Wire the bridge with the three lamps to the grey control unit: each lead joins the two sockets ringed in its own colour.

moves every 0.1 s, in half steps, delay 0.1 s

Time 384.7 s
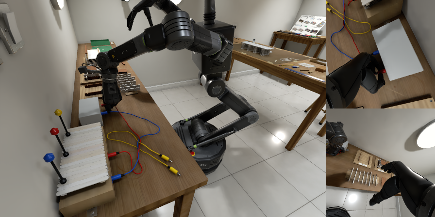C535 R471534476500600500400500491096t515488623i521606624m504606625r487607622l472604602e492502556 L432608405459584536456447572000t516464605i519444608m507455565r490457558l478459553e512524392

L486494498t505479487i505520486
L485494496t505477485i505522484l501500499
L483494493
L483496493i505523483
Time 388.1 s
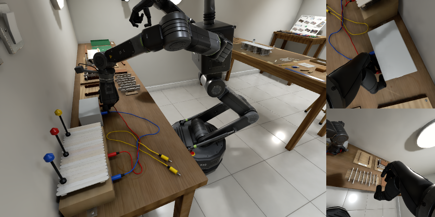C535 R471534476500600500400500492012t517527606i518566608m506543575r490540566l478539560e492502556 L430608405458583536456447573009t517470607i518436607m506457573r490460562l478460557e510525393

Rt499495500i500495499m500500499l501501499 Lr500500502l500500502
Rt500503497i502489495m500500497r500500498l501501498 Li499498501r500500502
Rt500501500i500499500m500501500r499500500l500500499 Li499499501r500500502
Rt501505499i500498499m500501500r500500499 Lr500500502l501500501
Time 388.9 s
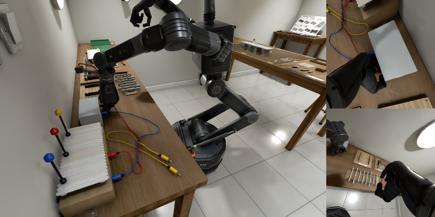C535 R471534476500600500400500491007t518531606i518563608m506543574r490540566l479539560e492502556 L430607405458583536456447573008t517470607i518437608m506457574r490460566l479461560e512523392

L545450487496506501500
L549450498493520503500i500500499
L540452502487536506500
L534456505483548507500i500502500
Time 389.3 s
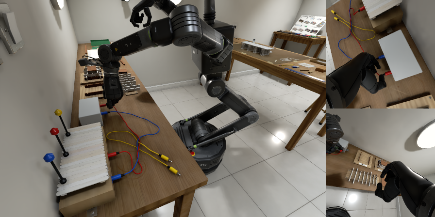C535 R472534476500600500400500491008t518531606i518563608m506543574r490540566l479539560e492502556 L437599402459584536461448576009t517470607i517435608m506457574r490460566l479461560e519518388

L531454507483552507500
L534450505483552507500i500501500e553490472
L536446504483554507500e557494471
L536442506483552507500e559494473
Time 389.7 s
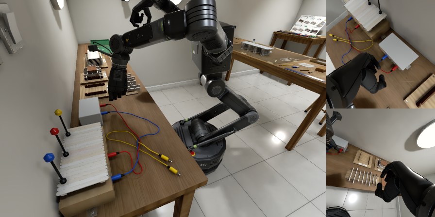C535 R471534476500600500400500492008t518531606i518563608m506543574r490540566l479539560e492502556 L445589403469587539498459591008t517470607i518437608m506457574r490460566l479461560e533514381

L537436508481552507500e561494475
L537432510481552507500
L539430510483554507500
L541426509483552507500
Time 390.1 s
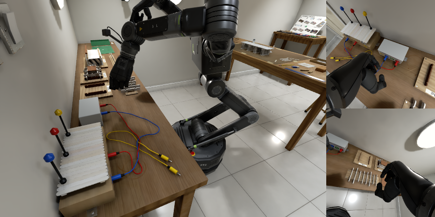C535 R471534476500600500400500491008t518531606i518563608m506543574r490540566l479539560e492502556 L453576404479591537535472589008t517470607i518437608m506457574r490460566l479461560e545513376

L541422509483552507500
L543416511483552507500
L545414513483552507500
L546410513483552507500
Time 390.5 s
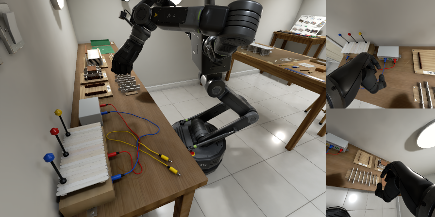C535 R471534476500600500400500491008t518531606i518563608m506543574r490540566l479539560e492502556 L462560405486594532566485573008t517470607i518437608m506457574r490460566l479461560e557516372

L546404513483554507500
L546404513483552507500
L545408513485548508500
L535432510489534506500e513510496
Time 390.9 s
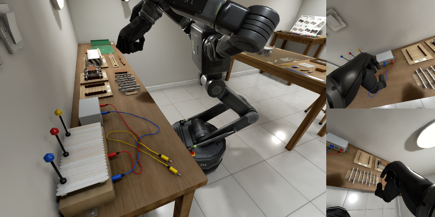C535 R471534476500600500400500491008t518531606i518563608m506543574r490540566l479539560e492502556 L470544407491596525587496549008t517470607i518437608m506457574r490460566l479461560e563518370

L517464505493518503500
hold
hold
L501500504
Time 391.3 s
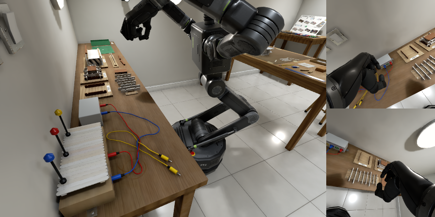C535 R471534476500600500400500491008t518531606i518563608m506543574r490540566l479539560e492502556 L474535407492597521594501534008t517470607i518437608m506457574r490460566l479461560e565519370

hold
hold
R503496505
R503496505
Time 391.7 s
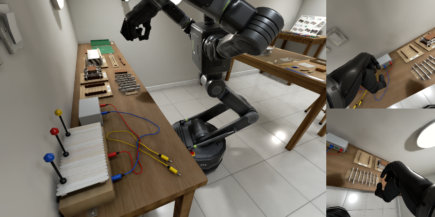C535 R471534476500600500400500491008t518531606i518563608m506543574r490540566l479539560e492502556 L474536407492597521594500535008t517470607i518437608m506457574r490460566l479461560e565519370

R503496505 L503498505
hold
hold
hold
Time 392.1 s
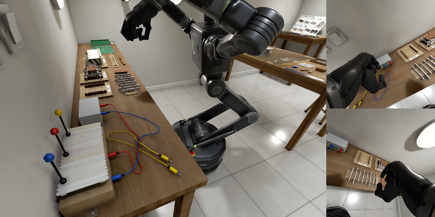C535 R471533476500600500400500491008t518531606i518563608m506543574r490540566l479539560e492502556 L475536408492597521594500535008t517470607i518437608m506457574r490460566l479461560e565519370

B501502502
B503508509
L500498500 B506518521
B510529533
B513539544
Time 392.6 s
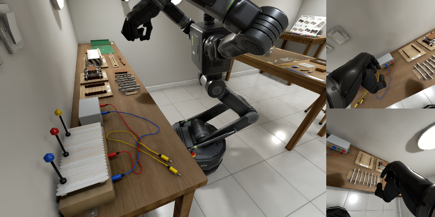C535 R471533468500600500401500487008t518531606i518563608m506543574r490540566l479539560e487502544 L477535400491597520592501538008t517470607i518437608m506457574r490460566l479461560e571519362

L501502492 B516548554
B517553560
L504496503500500500500 B518558565
B518558566
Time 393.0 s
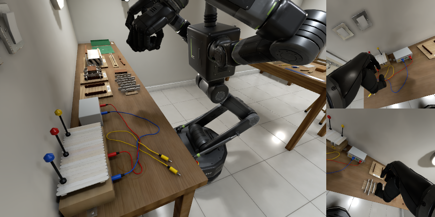C535 R473533435500600500404500474008t518531606i518563608m506543574r490540566l479539560e479502517 L488536368488597519586500551008t517470607i518437608m506457574r490460566l479461560e585520346

B518558566
B516554562
B515550557
B514543550
